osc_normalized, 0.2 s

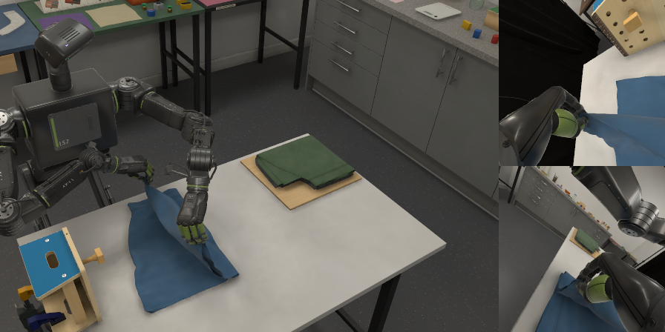R 271 153 118, 2 34 -94, 7 94 34, 0, tips 17 47 121, 19 60 126, 5 56 125, -13 51 121, -28 53 109. L 684 120 207, 25 12 -96, -53 85 -3, 0, tips 17 -45 122, 18 -59 126, 4 -53 124, -12 -50 122, -27 -52 109. Base. Camera 1633 -401 1315, -64 47 -62, 56 83 5

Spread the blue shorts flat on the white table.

[0.005, -0.031, -0.030, 0.069, -0.004, 0.005, 1.00, 0.000, 0.000, 0.000, 0.000, 0.000, 0.000, 0.000, 0.000, 0.000, 0.000, 0.000, 0.000, 0.000, 0.000, 0.000, -0.001, -0.097, -0.056, 0.028, -0.003, -0.012, 1.00, 0.000, 0.000, 0.000, 0.000, 0.000, 0.000, 0.000, 0.000, 0.000, 0.000, 0.000, 0.000, 0.000, 0.000, 0.000, 0.000, 0.000, 0.000]
